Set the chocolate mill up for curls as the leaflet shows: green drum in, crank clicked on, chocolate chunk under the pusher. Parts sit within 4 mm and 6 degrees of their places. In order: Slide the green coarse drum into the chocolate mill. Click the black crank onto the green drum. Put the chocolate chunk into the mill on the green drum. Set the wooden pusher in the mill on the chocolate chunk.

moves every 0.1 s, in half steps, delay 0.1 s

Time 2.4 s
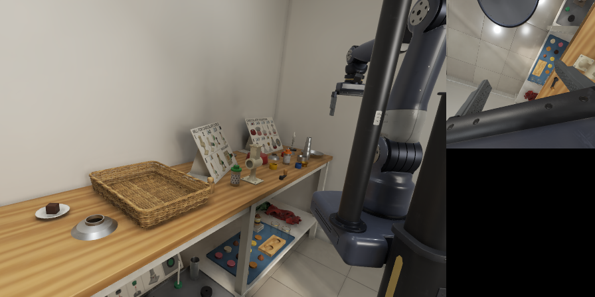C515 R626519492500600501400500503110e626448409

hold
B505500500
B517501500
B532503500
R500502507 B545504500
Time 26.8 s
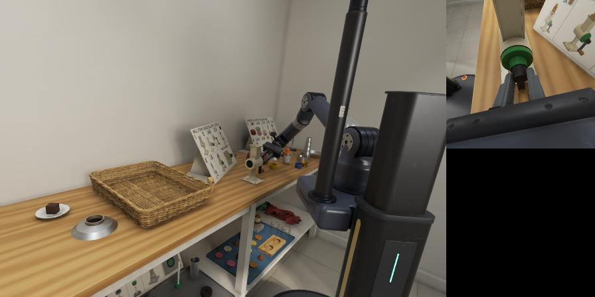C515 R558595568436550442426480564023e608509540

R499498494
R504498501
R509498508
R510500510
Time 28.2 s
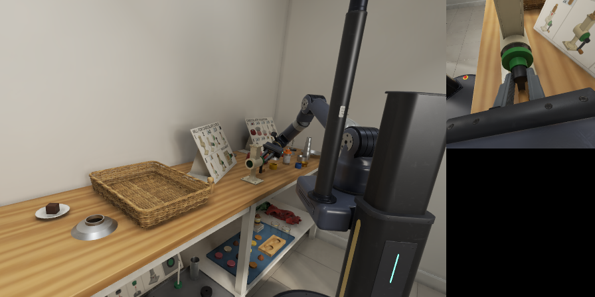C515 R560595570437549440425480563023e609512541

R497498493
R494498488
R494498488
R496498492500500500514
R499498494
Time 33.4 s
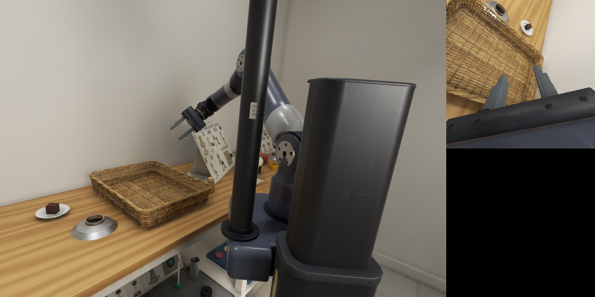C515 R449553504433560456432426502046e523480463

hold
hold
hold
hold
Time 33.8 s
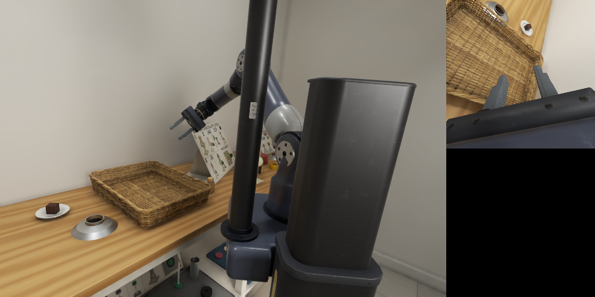C515 R449553504433560456433426502046e523480462

hold
R482494488508496503500
R461492476514492507500
R445490464520490509500
R436490458525488510500
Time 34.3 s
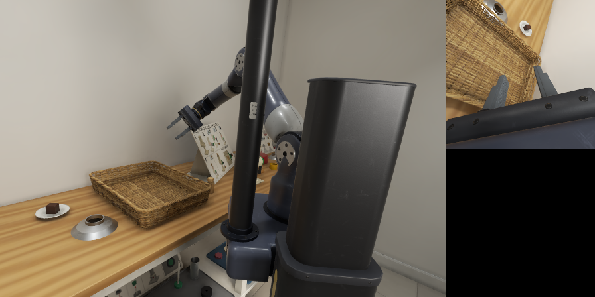C515 R443553501433561458435424494046e519479459

R422492451528484512500
R417496448530482513500
R414498445533482513500
R417502445531482512500
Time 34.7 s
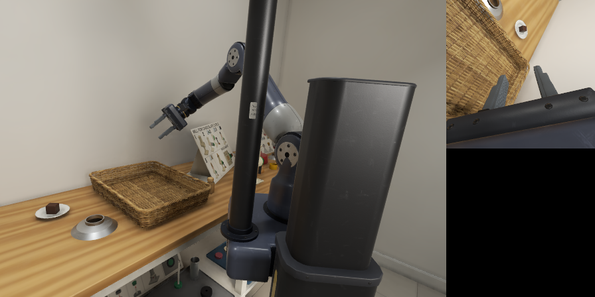C515 R427552492432563462443422473046e513477454

R418508443531482512500
R418512443531482512500
R418514443532482510500
R420518443532482510500
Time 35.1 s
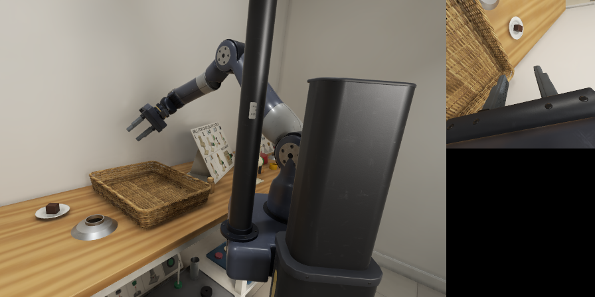C515 R409553480432566468455428448046e505478447

R422526441532482510500
R423530442532482510500
R426536442532480510500
R432540443533480508500
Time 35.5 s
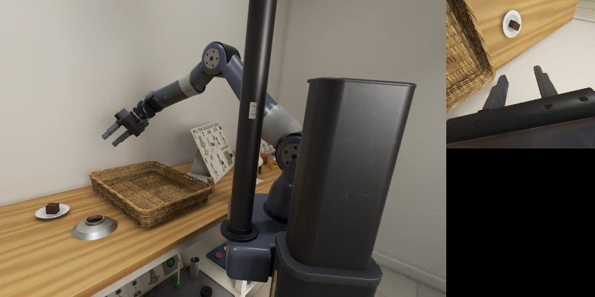C515 R391559467431568474469440426046e495482440

R437550444532480507500
R439558444532480507500
R445566445532482507500
R455570449532482507500
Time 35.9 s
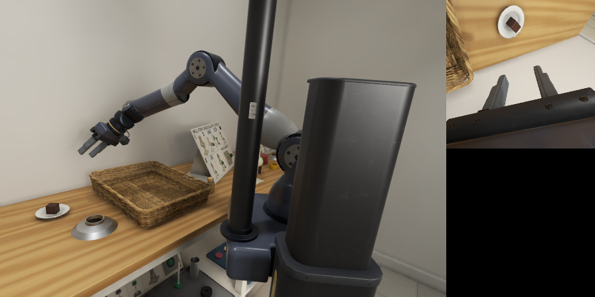C515 R376570455431570480485459410046e484490434

R463576455532480507500
R471584458531480504500
R477588462531480504500
R482586466531482504500
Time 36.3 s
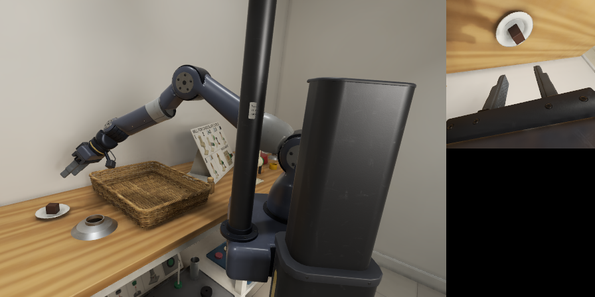C515 R366587444430571487500482402046e475501428

R487566476522486503500
R492544487513492502500
R495522497506496502500
hold
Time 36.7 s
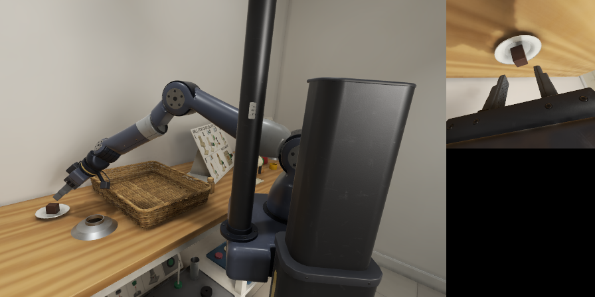C515 R363603439430571491511499401046e470512425

hold
hold
R497504498
R490512493
R478524490502498501500
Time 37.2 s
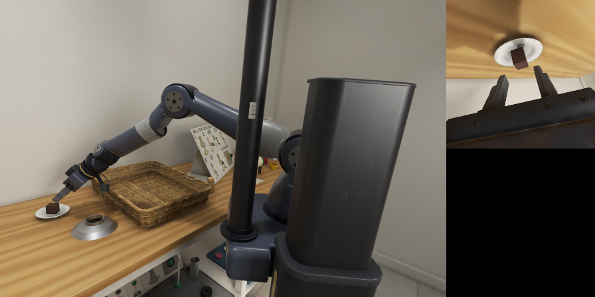C515 R362604439430571491512500401046e470513425

R470530491502496501500
R475528495
R485516497
R494506498
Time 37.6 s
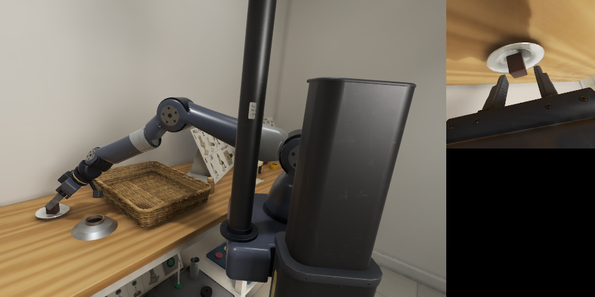C515 R356610437430571490514500401046e467524424

R498502499
hold
hold
R503498499500500500460
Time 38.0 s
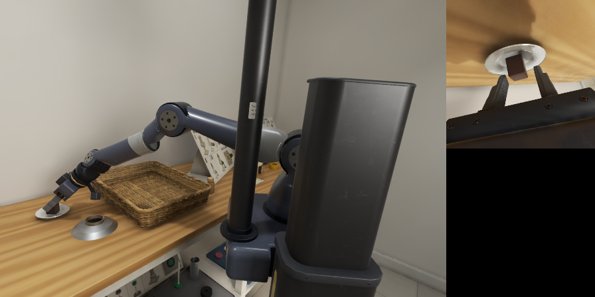C515 R355611437430571491514500401046e467526424

R503498499500500500460
R503498499500500500460
R502496501500500500467
hold
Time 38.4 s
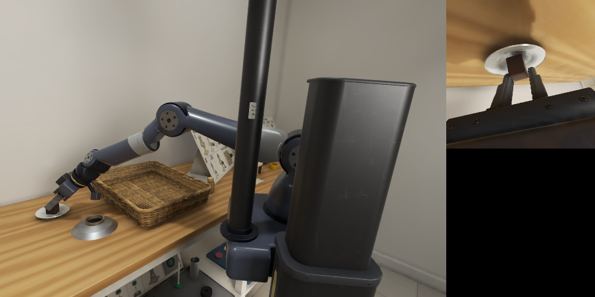C515 R355611437430571491514500401026e467526424

R503498499
hold
hold
hold
